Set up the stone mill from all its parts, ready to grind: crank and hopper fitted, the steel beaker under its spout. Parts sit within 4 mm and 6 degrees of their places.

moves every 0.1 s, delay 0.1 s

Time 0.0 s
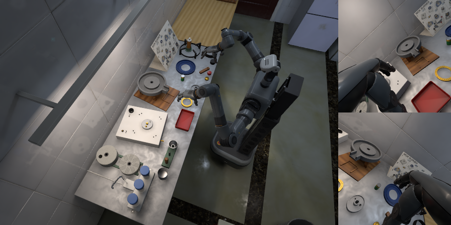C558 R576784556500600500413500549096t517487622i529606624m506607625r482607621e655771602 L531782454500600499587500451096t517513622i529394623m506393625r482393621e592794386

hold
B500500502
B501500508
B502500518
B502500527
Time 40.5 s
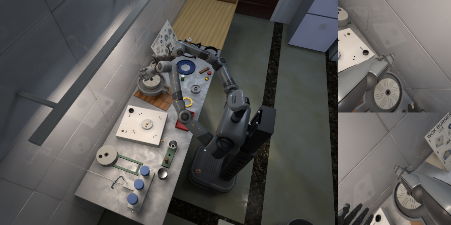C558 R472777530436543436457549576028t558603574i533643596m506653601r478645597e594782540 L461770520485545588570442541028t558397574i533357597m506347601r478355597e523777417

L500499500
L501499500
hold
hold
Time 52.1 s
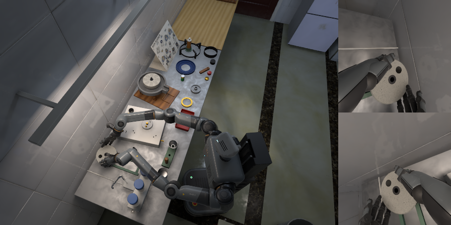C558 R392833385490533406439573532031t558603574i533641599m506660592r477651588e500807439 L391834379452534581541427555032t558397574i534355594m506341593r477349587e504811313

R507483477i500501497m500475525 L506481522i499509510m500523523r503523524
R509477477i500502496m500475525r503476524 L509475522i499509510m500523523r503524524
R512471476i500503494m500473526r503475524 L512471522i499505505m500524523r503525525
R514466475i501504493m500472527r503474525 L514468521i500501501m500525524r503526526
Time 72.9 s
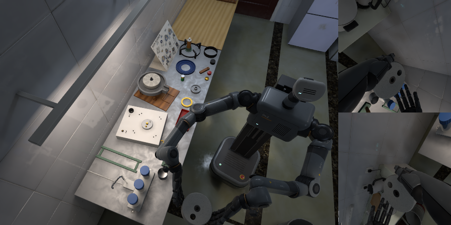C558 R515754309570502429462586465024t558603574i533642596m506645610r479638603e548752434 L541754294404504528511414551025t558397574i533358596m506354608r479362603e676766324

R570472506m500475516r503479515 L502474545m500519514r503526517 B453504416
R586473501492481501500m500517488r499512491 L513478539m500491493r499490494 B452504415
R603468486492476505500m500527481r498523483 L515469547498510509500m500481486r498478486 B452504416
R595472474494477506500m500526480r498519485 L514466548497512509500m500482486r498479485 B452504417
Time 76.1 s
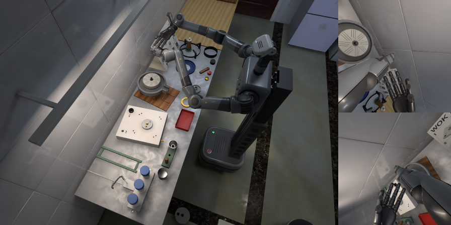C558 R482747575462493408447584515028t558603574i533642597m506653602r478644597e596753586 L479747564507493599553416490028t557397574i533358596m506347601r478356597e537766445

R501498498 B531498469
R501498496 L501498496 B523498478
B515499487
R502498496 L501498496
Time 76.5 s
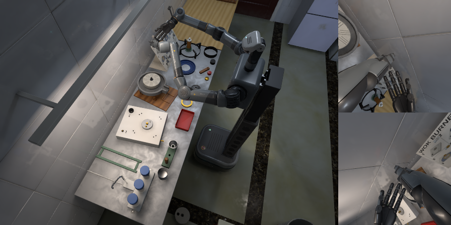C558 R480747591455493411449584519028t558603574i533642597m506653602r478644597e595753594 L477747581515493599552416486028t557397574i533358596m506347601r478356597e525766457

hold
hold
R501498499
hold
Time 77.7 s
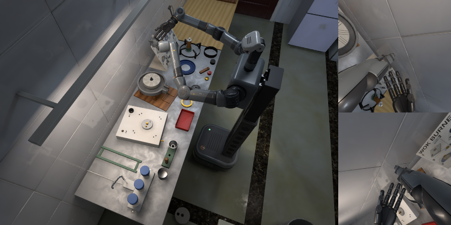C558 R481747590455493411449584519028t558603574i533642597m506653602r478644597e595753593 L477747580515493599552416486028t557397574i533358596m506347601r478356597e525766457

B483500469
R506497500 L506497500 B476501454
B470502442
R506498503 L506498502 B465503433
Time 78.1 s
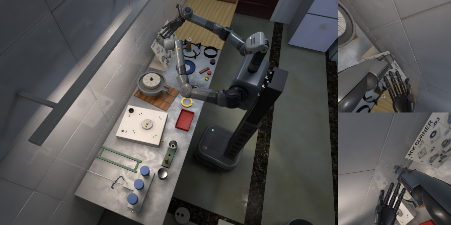C558 R503747602446493416451584525028t558603574i533642597m506653602r478644597e617753592 L499747592526493596550416480028t557397574i533358596m506347601r478356597e533766465

B460503427
R502499499 B457504424
L501498498 B455504421
B455504420
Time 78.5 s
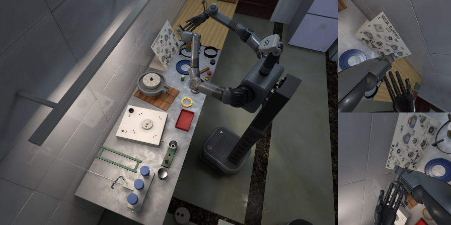C558 R552747619428493431458584535028t558603574i533642597m506653602r478644597e661753584 L545747611547493588545416469028t557397574i533358596m506347601r478356597e550766478

B456504423
L499500499 B457504427
B460504433
B464503441
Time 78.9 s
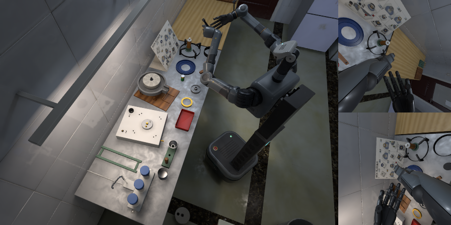C558 R604746624415493449467584544028t558603574i533642597m506653602r478644597e701753566 L595747618565493575537416460028t557397574i533358596m506347601r478356597e569766488

L497500498 B470503452
R496500500 B476502463
R495501501 L496501501 B483502475
L495502502 B490501487
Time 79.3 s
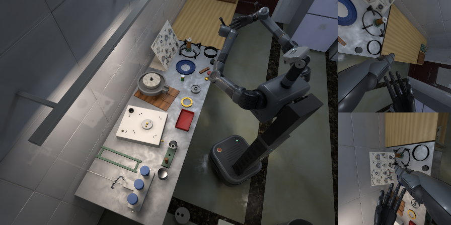C558 R632746621409493460472583548028t558603574i533642597m506653602r478644597e722753552 L623747615574493567532416456028t557397574i533358596m506347601r478356597e581766491

R495502502 L494502502 B495501498
B495501508
L498500500 B489501519
B482501532
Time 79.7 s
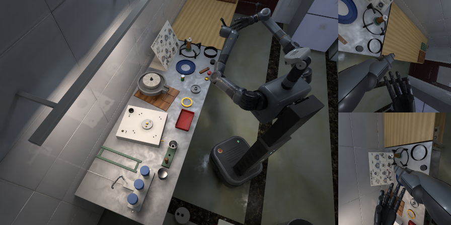C558 R629747619409493458472584547028t558603574i533642597m506653602r478644597e721753549 L620748613573493568532416457028t557397574i533358596m506347601r478356597e581766486

R500496494 L501496494 B475500545
B469499558
R497498495 L497498496 B464499568
L497500498 B460498575
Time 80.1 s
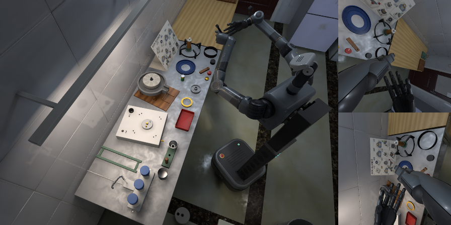C558 R610746598416493446465584543028t558603574i533642597m506653602r478644597e710753543 L602747591563493578538416461028t557397574i533358596m506347601r478356597e581766461

B457497580
L501499499 B455497584
B454496584
B454496584
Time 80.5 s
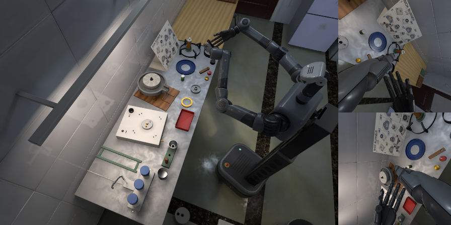C558 R584747562431493428457584533028t558603574i533642597m506653602r478644597e694753532 L577747553543493590546416471028t557397574i533358596m506347601r478356597e588766422

R500499499 B455496580
B457496573
R501501502 B461497567
L502500503 B466497559
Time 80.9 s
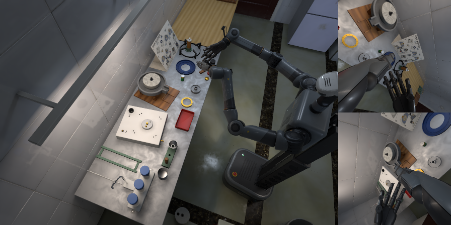C558 R568746521449493414450584523028t558603574i533642597m506653602r478644597e682753518 L563747512522493597551416482028t557397574i533358596m506347601r478356597e603766386

R501500503 B471498549
R500501503 B477498538
L500501502 B484498525
B490499514
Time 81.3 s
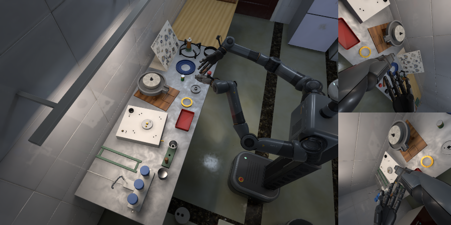C558 R563746498460493408448584516028t558603574i533642597m506653602r478644597e676753509 L560746488509493599553416489028t557397574i533358596m506347601r478356597e614766369

R500501504 L500502504 B498499505
B508499511
B517499527
R495503499 L494502499 B526500547
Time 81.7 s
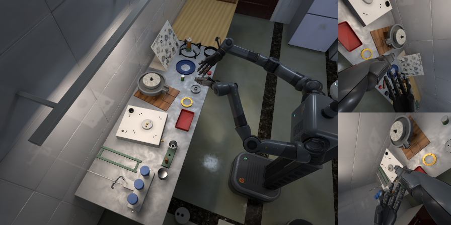C558 R558746495463493407447583514028t558603574i533642597m506653602r478644597e670753508 L556746485506493600554416491028t557397574i533358596m506347601r478356597e613766366

R493503495 B533501562
R493502493 L493502494 B538502571
R496500495 L497501495 B539502573
B538502570
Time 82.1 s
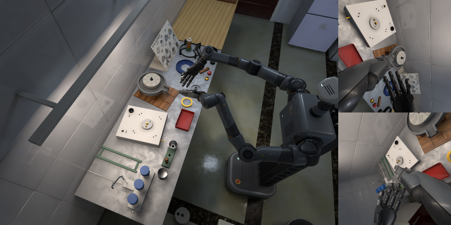C558 R524747464482493402445584504028t558603574i533642597m506653602r478644597e633753500 L523747453486493599554416501028t557397574i533358596m506347601r478356597e604766349

B535502562
B529501552
R503498501 B521501538
L503499502 B512500521
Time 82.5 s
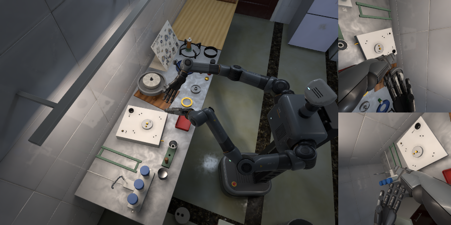C558 R502747436498493400446584495028t558603574i533642597m506653602r478644597e605753488 L503748425471493596553416510028t557397574i533358596m506347601r478356597e600766335

R505498503 L504498503
L505497505
R504498505
hold
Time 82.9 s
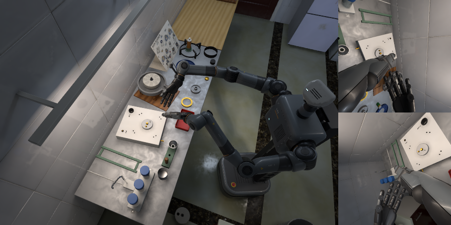C558 R502746435499493400445584495028t558603574i533642597m506653602r478644597e603753487 L504747424470493595554416510028t557397574i533358596m506347601r478356597e600766334

hold
hold
hold
hold
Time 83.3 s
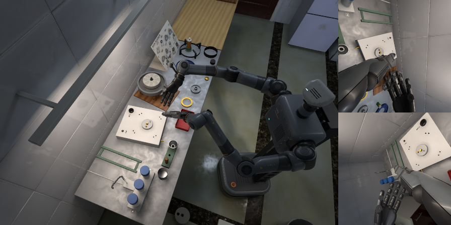C558 R502747435499493400446584495028t558603574i533642597m506653602r478644597e603753488 L503747424470493595553416510028t557397574i533358596m506347601r478356597e600766335

hold
hold
R505502496 L505508493498501500500
R512505493501500500500 L511516486496501500500
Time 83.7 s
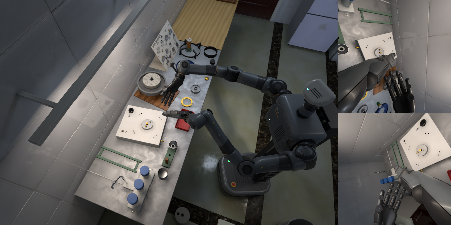C558 R503747434499493400445584495028t558603574i533642597m506653602r478644597e604754489 L504748423471494595553416511028t558397574i533358596m506347601r478356597e600767333

R519509490 L519524478495502500500
R525514486501500499500 L526530473493503500500
R529519484502500499500 L529536469491504501500
R530523484502500499500 L531540467490505501500e522521462
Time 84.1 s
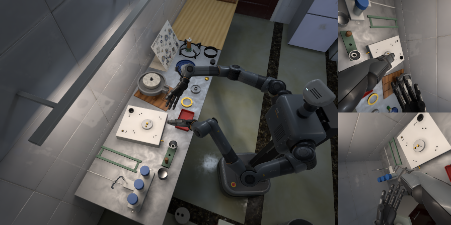C558 R513753429498495400446584497028t558603574i533642597m506653602r478644597e611759498 L514762412474504596554418518028t558397574i533358596m506347601r478356597e607776321

R529527484502499499500 L531542466490505501500e525518461
R529528483502499499500 L531542467491504501500e527516463
R529530484502500499500 L532542467491504501500
R529531484502500499500 L532541467490505501500
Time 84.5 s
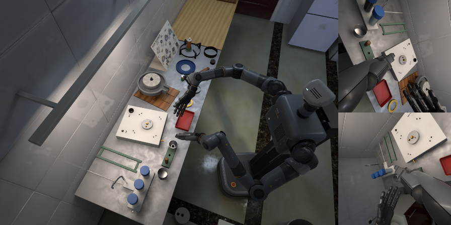C558 R526766421498499400448585500028t558603574i533642597m506653602r478644597e620764505 L529781398479518596556422527028t558397574i533358596m506347601r478356597e619784304

R528532484502499499500 L532541467490505502500
R527534485502499499500 L532542466490504502500
R526536485502499499500 L531542466490504502500
R526536485502500499500 L531541467491504502500e537499472
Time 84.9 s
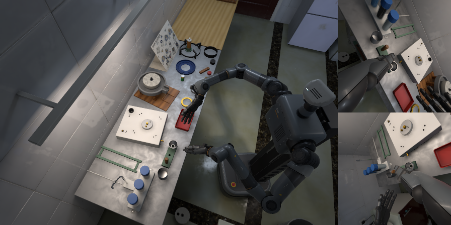C558 R538782414499502400449586502028t558603574i533642597m506653602r478644597e627768509 L543800383484532593560428535028t558397574i533358596m506347601r478356597e635788291

R525537486502500499500 L532541467491504503500
R525538486502500499500 L532542467491504503500
R525539486502500498500 L532542467491504503500
R524539486502499498500 L532541467491504503500
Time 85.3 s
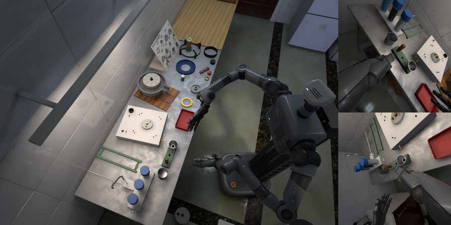C558 R549798408499505400451587505028t558603574i533642597m506653602r478644597e632772510 L558818369488544589565436541028t558397574i533358596m506347601r478356597e652786281

R522541487502499499500 L532542467491504504500
R521542488502500499500 L531542467491503504500e536489486
R521542488502500499500 L532542467491503504500
R520542488502500499500e503512495 L532542468491504504500
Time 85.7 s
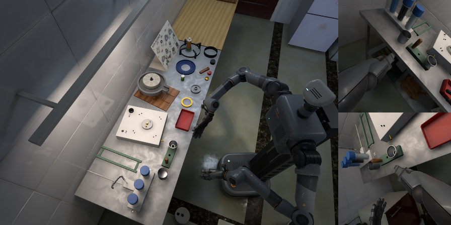C558 R559817403500507400452587506028t558603574i533642597m506653602r478644597e635779509 L572837354489555583571446545028t558397574i533358596m506347601r478356597e669782275

R518542489502500498500 L531541469492504504500
R515541491502500498500 L530540469493503504500
R512536493502500499500 L527534473494502504500
R509530495 L522528478494502504500
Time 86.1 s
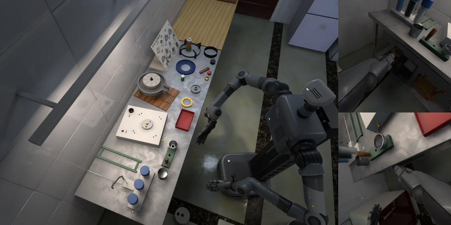C558 R566834399500510400453588508028t558603574i533642597m506653602r478644597e636785506 L585854341490564576577456547028t558397574i533358596m506347601r478356597e683780275

R506522498501500499500 L515521485496501503500
R503515499501500499500 L510514490498501501500
R500508500 L506507495
L502502498499500500500
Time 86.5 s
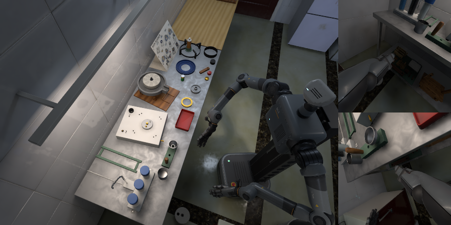C558 R568842398500511401454588509028t558603574i533642597m506653602r478644597e637789504 L590861336489566574579461547028t558397574i533358596m506347601r478356597e688781276

hold
hold
L500500501
hold
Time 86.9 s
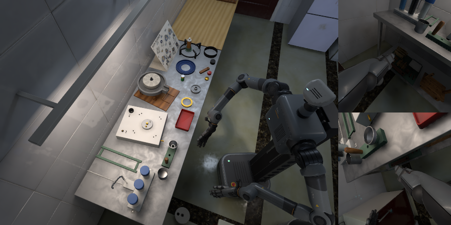C558 R568842398500511401454588510028t558603574i533642597m506653602r478644597e637789504 L591861336489567574579461547028t558397574i533358596m506347601r478356597e688781276

hold
hold
hold
R500501500 L500501500
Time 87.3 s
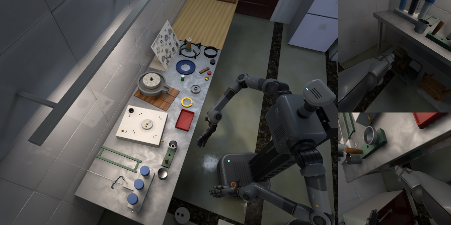C558 R568842398500511401454588510028t558603574i533642597m506653602r478644597e637789504 L590861336489567574579461547028t558397574i533358596m506347601r478356597e688781276

R499503500e499503500 L500503500e499502499
R500506500e499506501 L500506500e499505499
R500509501e500509501 L500509500e500509499
R500512500e500512500 L500512500e500512500
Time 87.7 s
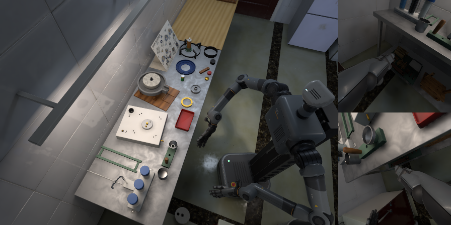C558 R568844398500511401454588510028t558603574i533642597m506653602r478644597e637791504 L590864336489567574579461547028t558397574i533358596m506347601r478356597e688783276

R500516500e500516500 L500515500e500515500
R500519500e500519500 L500519500e500518500
R500521500e500521500 L500521500e500521500
R500524500e500523499 L500524500e500523501
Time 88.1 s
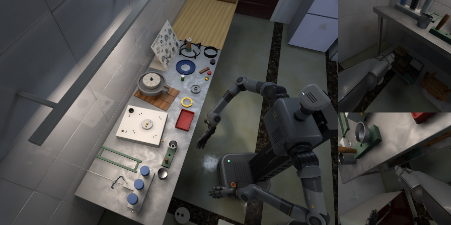C558 R568853398500511401454588510028t558603574i533642597m506653602r478644597e637799504 L591872336489567574579461547028t558397574i533358596m506347601r478356597e688791276

R500525500e501524498 L500525500e500524502
R500522500e501521499 L500522500e500522501
R500519500e500519500 L500519500e500519500
R500519500e500519501 L500518500e500519500
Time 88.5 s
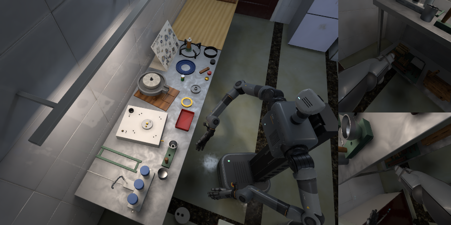C558 R567863398500511401454588510028t558603574i533642597m506653602r478644597e637809504 L591882336489567574579461547028t558397574i533358596m506347601r478356597e688801276

R500519500e500519501 L500519500e500520500
R500520500e500520500 L500520500e500520500
R500521500e500520500 L500520500e500520500
R500520500e500520501 L500519500e500520500
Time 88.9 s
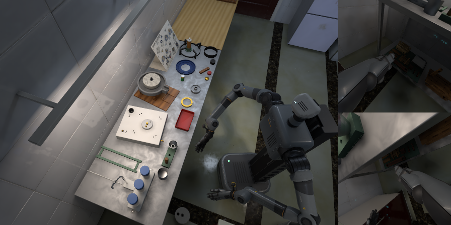C558 R567872398500511401454588510028t558603574i533642597m506653602r478644597e637818504 L591891336489567574579461547028t558397574i533358596m506347601r478356597e688810276

R500519500e500520501 L500520500e500520500
R500521500e501521500 L500521500e500521500
R500521501e500521500 L500521500e500521500
R500521500e500521500 L500521500e500521500
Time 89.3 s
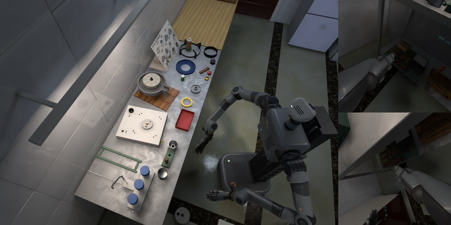C558 R567881398500511401454588510028t558603574i533642597m506653602r478644597e637827504 L590900336489567574579461547028t558397574i533358596m506347601r478356597e688819276

R501520500e500520500 L500520500e500521500
R501520500e500520500 L500519500e500520500
R500519500e500519500 L500519500e500520500
R500519500e500519500 L500520500e500520500
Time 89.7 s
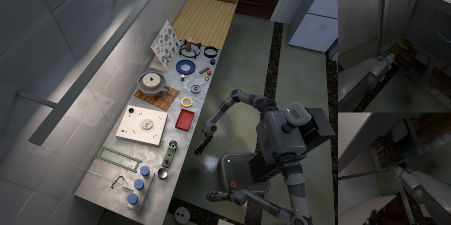C558 R568890398500511401454588510028t558603574i533642597m506653602r478644597e637836504 L590909336489567574579461547028t558397574i533358596m506347601r478356597e688828276

R500519500e500519500 L500520500e500519500
R500520500e500519500 L500519500e500519500
R500520500e500520500 L500519500e500519500
R500519500e500520500 L500519500e500520500
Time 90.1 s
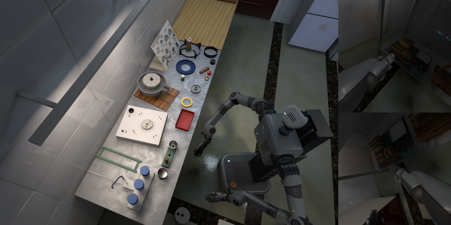C558 R568898398500511401454588510028t558603574i533642597m506653602r478644597e637845504 L590917336489567574579461547028t558397574i533358596m506347601r478356597e688837277

R500518500e500519501 L500519500e500519500
R500519500e500519501 L500519500e500519500
R500520500e500520500 L500520500e500520500
R500520500e500520500 L500519500e500520500
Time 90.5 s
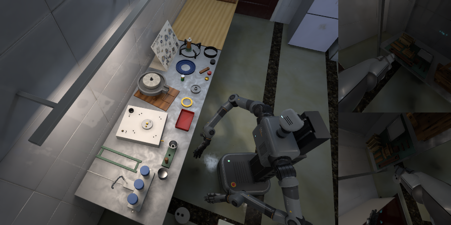C558 R568907398500511401454588510028t558603574i533642597m506653602r478644597e637853504 L590926336489567574579461547028t558397574i533358596m506347601r478356597e688846276

R500520500e500520500 L500520500e500520500
R500519500e500519500 L500519500e500520500
R500520500e500520500 L500520500e500520500
R500520500e500520500 L500520500e500520500
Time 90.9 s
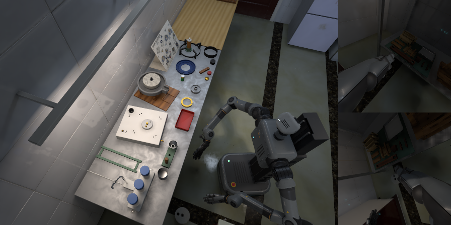C558 R568916398500511401454588510028t558603574i533642597m506653602r478644597e637862504 L590935336489567574579461547028t558397574i533358596m506347601r478356597e688854276

R500520500e500520500 L500520500e500520500
R500520500e500520500 L500520500e500520500
R500520500e500520501 L501520500e500520500
R500521500e500520500 L500520500e500521500
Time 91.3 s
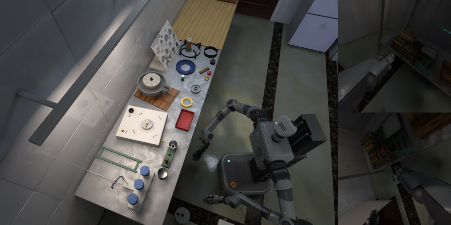C558 R568925398500511401454588510028t558603574i533642597m506653602r478644597e637871504 L591944336489567574579461547028t558397574i533358596m506347601r478356597e688863276

R500519500e500520500 L500519500e500520500
R500520500e500520500 L500520500e500520500
R500520501e500520500 L500521500e500521500
R500520501e500520501 L500520500e500520500
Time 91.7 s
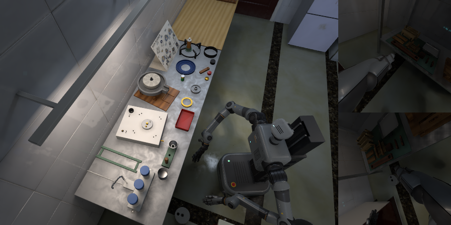C558 R567934398500511401454588510028t558603574i533642597m506653602r478644597e637880504 L590953336489567574579461547028t558397574i533358596m506347601r478356597e688872276

R500518500e499519501 L500518500e500519499
R500515500e499517502 L500515500e500516498
R500511500e499513502 L500512500e500513498
R500508500e499509501 L500508500e500509500
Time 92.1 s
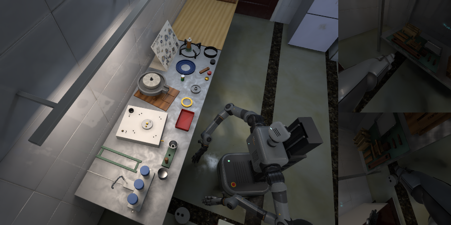C558 R567940399500511401454588510028t558603574i533642597m506653602r478644597e637887504 L590959336489567574579461547028t558397574i533358596m506347601r478356597e688879276

R500505499e500505499 L501505500e500505500
hold
hold
hold
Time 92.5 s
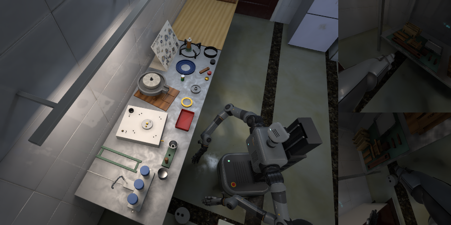C558 R567942398500511401454588510028t558603574i533642597m506653602r478644597e637888504 L591961336489567574579461547028t558397574i533358596m506347601r478356597e688881276

R500502500 L500502500
R500504500e500504500 L500504500e500505500
R500508500e500508501 L500508500e500508500
R500512500e500512501 L500512500e500512500
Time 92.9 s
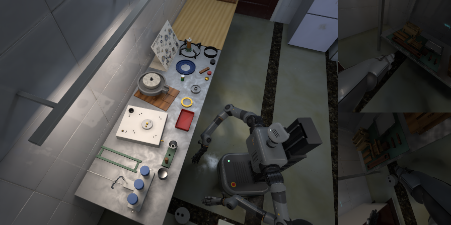C558 R568944398500511401454588510028t558603574i533642597m506653602r478644597e637890504 L591963336489567574579461547028t558397574i533358596m506347601r478356597e688883276

R500515500e500515500 L500515500e500515500
R500518500e500518500 L500518500e500518500
R500521500e501521500 L500521500e500521501
R500525500e501523499 L500524500e500524501
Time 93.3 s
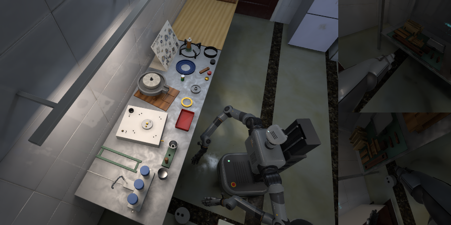C558 R568952398500511401454588510028t558603574i533642597m506653602r478644597e637898504 L591971336489567574579461547028t558397574i533358596m506347601r478356597e688890276

R500526501e501524498 L500526500e500525502
R500523501e501522499 L500523500e500522501
R500520500e500520500 L500520500e500520500
R501519500e500520500 L500519500e500520500
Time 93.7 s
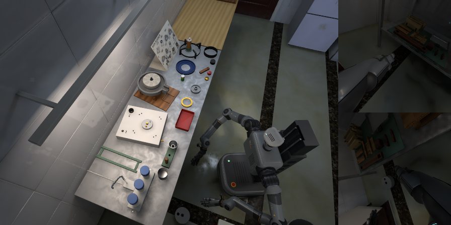C558 R567962398500511401454588510028t558603574i533642597m506653602r478644597e637908504 L591981336489567574579461547028t558397574i533358596m506347601r478356597e688900276

R501520500e500520500 L500520500e500520500
R500521500e500521500 L500521500e500521500
R499522500e500521500 L500521500e500522500
R500520500e500520500 L499520500e500520500
